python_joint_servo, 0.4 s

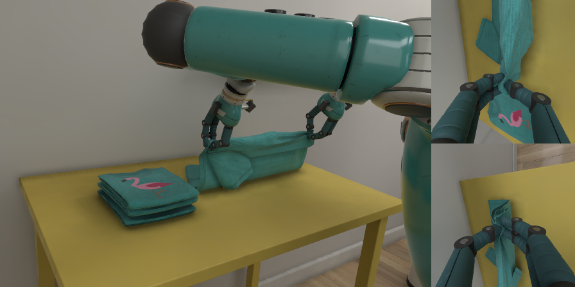R joints 100 68 -81 111 63 -68 -108, 584 -190 900, 50 1 -87, -87 -2 -50, 0, tips 0 -10 145, 12 3 145, -12 3 146. L joints 99 68 -78 111 -118 70 -107, 584 189 902, 50 0 -87, -87 -1 -50, 0, tips 0 9 145, 12 -5 147, -12 -5 146. Torso joints 426. Base. Camera -169 693 1138, 80 -55 -25, -55 -83 7
right.servo_j([1.751, 1.193, -1.411, 1.940, 1.099, -1.179, -1.881])
right.gripper.move(0.000)
right.move_thumb(0.000, -0.010, 0.145)
right.move_index(0.012, 0.003, 0.145)
right.move_middle(-0.012, 0.003, 0.146)
left.servo_j([1.727, 1.180, -1.367, 1.938, -2.051, 1.222, -1.863])
left.gripper.move(0.000)
left.move_thumb(0.000, 0.009, 0.145)
left.move_index(0.012, -0.005, 0.147)
left.move_middle(-0.012, -0.005, 0.146)
torso.move(0.426)
base.move(0.000, 0.000, 0.000)

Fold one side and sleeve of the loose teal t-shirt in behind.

right.servo_j([1.708, 1.215, -1.454, 2.044, 0.973, -1.154, -1.760])
right.move_thumb(0.000, 0.016, 0.130)
right.move_index(0.012, -0.015, 0.135)
right.move_middle(-0.012, -0.017, 0.134)
left.servo_j([1.669, 1.198, -1.388, 2.040, -2.171, 1.218, -1.758])
left.move_thumb(0.000, -0.018, 0.129)
left.move_index(0.012, 0.017, 0.135)
left.move_middle(-0.012, 0.016, 0.135)
